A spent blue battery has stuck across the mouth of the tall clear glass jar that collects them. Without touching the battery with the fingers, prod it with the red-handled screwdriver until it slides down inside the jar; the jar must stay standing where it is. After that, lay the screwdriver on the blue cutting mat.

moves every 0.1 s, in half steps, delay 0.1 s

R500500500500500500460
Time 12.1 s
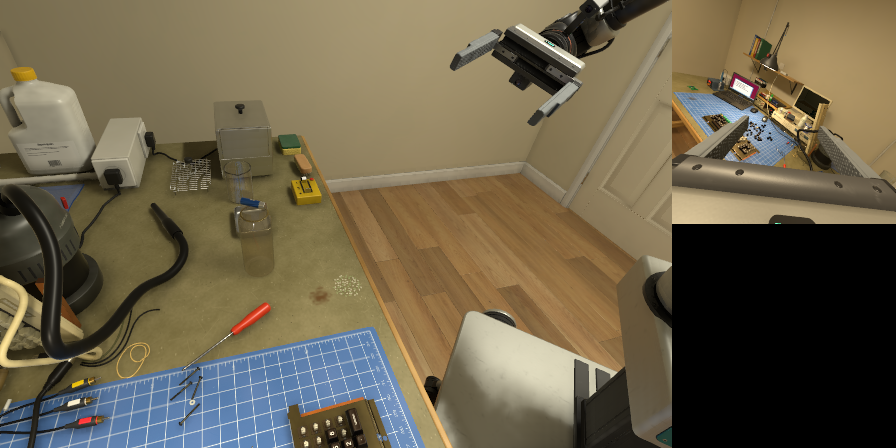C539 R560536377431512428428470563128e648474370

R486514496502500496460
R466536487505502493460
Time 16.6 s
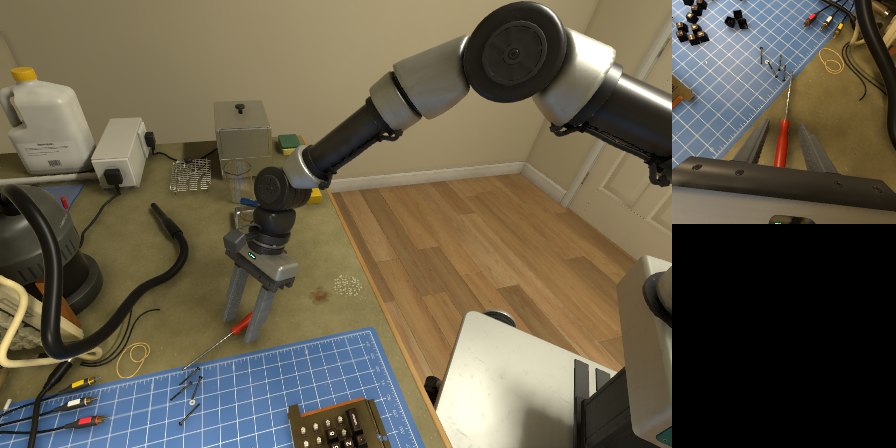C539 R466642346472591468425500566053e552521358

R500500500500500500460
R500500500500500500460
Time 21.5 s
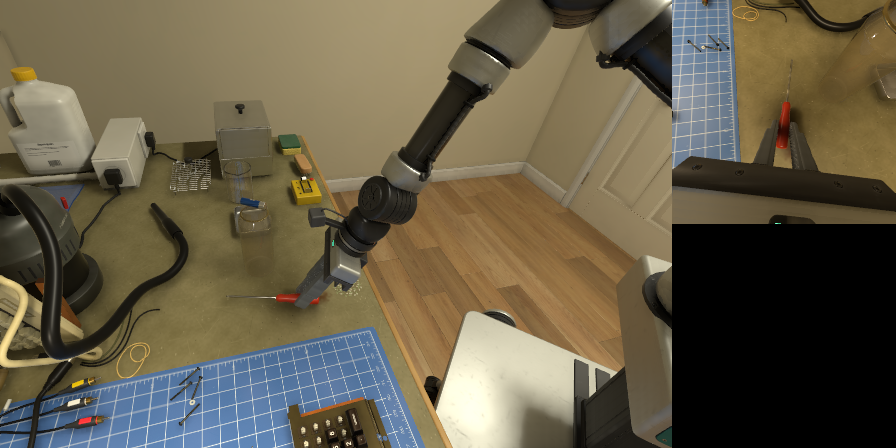C539 R494637363452588500501500600021e573497369

R554392503499506498500
R558390507500506497500
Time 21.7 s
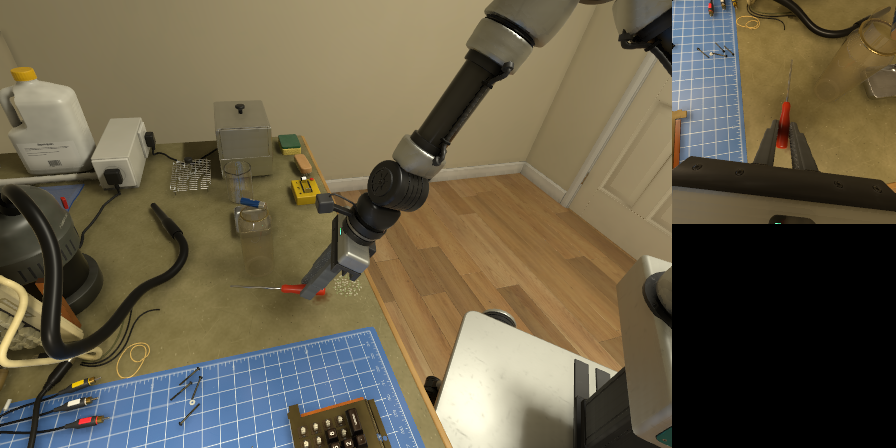C539 R498628363452588501502500600021e578488365

R561392517500508497500
R561394525
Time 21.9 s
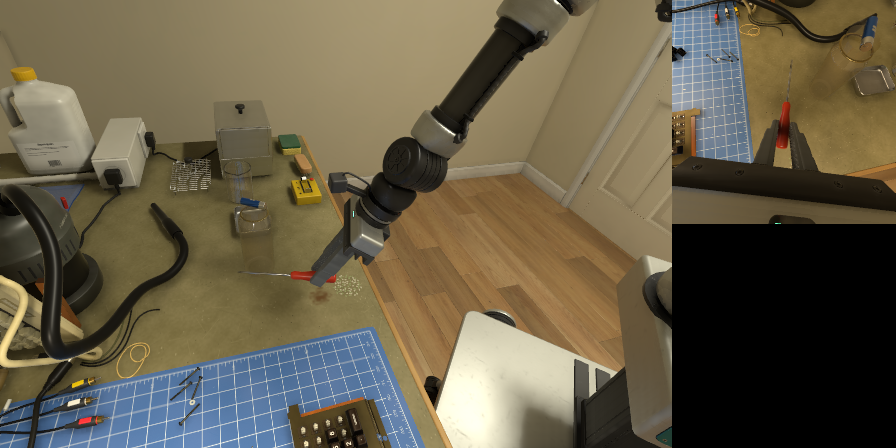C539 R504616364453588502505500600021e584479359

R561402540499508498500
R557414551499508498500
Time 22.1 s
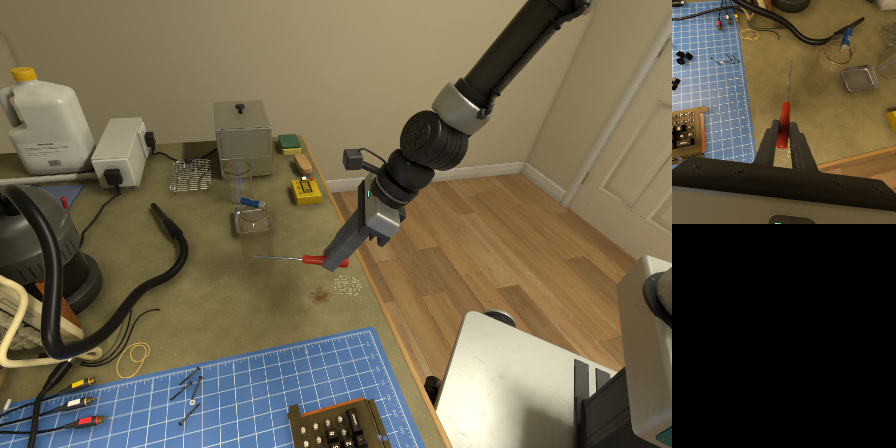C539 R509607367453588503507500600021e591472354

R545436561e555462473
R532460564500506497500e536482494
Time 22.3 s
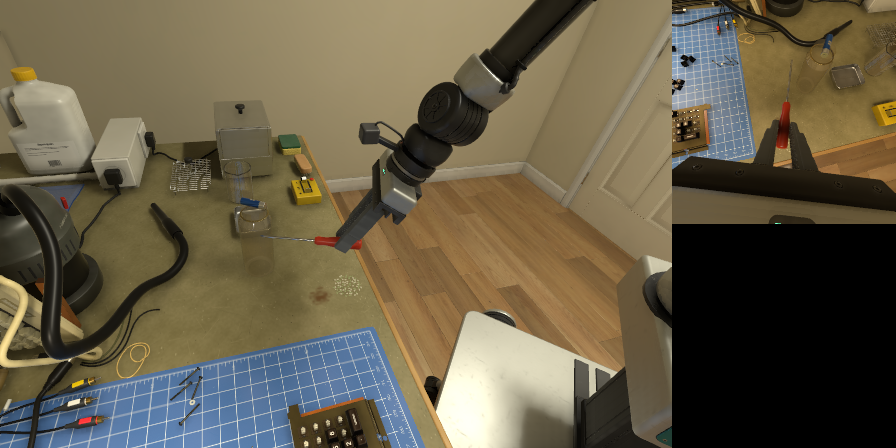C539 R513602371453588504509500600021e597468350

R517484559e516498510
R505500545e503506516
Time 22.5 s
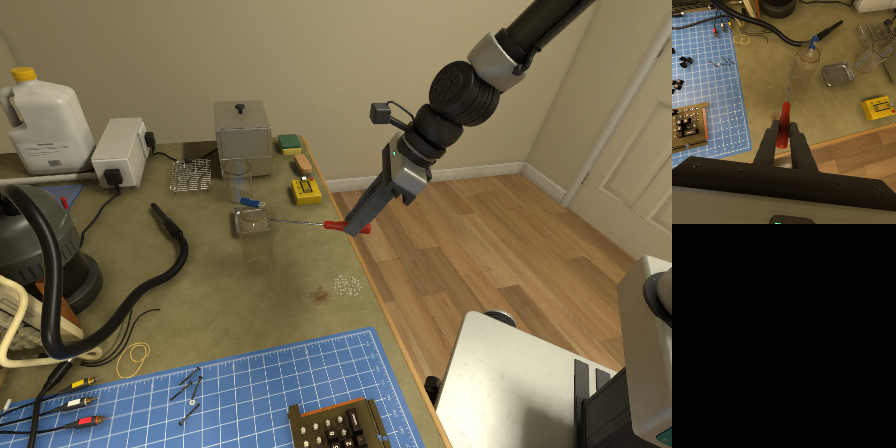C539 R515599377454589505510500599021e599468351

R499506527e497508515
R497506515e496506511
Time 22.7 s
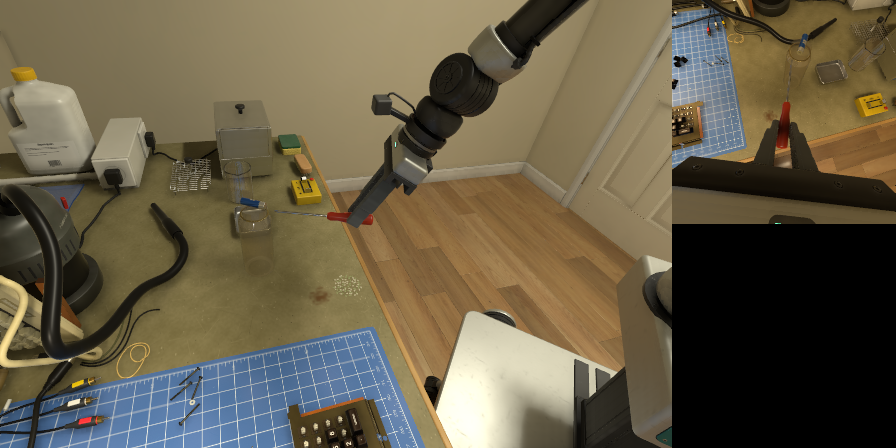C539 R516599380455589505511500599021e598468353

Re497502505
hold
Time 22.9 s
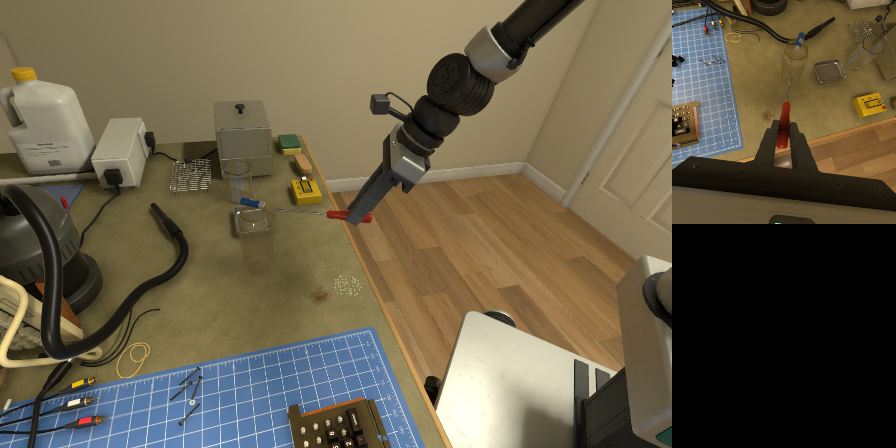C539 R515600381455589505511500599021e598469353

hold
hold
